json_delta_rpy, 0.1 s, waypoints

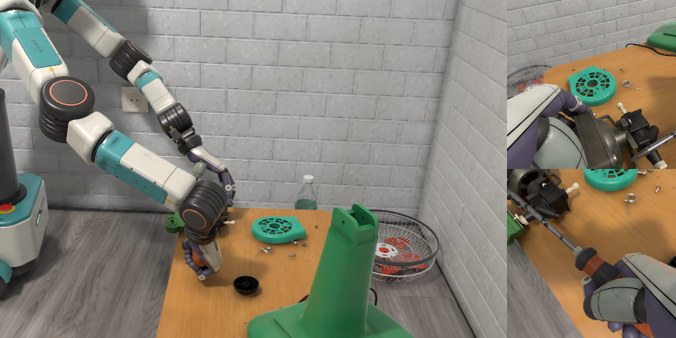R 504 -522 289, -61 27 -75, 79 27 -55, 0, tips 36 78 80, 20 31 75, 6 29 74, -8 26 69, -19 28 64. L 593 -308 330, -14 -46 -88, -98 16 7, 73, tips 14 -8 123, 21 -97 121, 5 -96 123, -11 -95 119, -28 -91 104. Camera 435 -1469 951, 20 89 -41, 98 -20 4

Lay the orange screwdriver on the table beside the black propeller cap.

{"right": {"position": {"x": 1.3, "y": -3.1, "z": 1.1}, "rotation": {"roll": 0.3, "pitch": -0.3, "yaw": -0.3}, "thumb": {"thumb_x": -2.1, "thumb_y": 2.3, "thumb_z": -4.0}, "index": {"index_x": 0.4, "index_y": -1.2, "index_z": -10.0}, "middle": {"middle_x": 0.0, "middle_y": 0.1, "middle_z": 0.0}, "ring": {"ring_x": -0.4, "ring_y": -0.2, "ring_z": -1.0}, "little": {"little_x": 0.9, "little_y": 0.4, "little_z": 0.8}}, "left": {"position": {"x": -2.1, "y": 1.0, "z": -5.3}, "rotation": {"roll": 0.0, "pitch": -0.3, "yaw": -0.5}, "grip": 0.63, "thumb": {"thumb_x": -0.9, "thumb_y": -46.0, "thumb_z": -13.9}, "index": {"index_x": -0.9, "index_y": 27.0, "index_z": 2.0}, "middle": {"middle_x": -0.3, "middle_y": 17.2, "middle_z": -0.7}, "ring": {"ring_x": -0.5, "ring_y": 6.4, "ring_z": 1.0}, "little": {"little_x": 0.0, "little_y": -0.1, "little_z": 0.3}}}
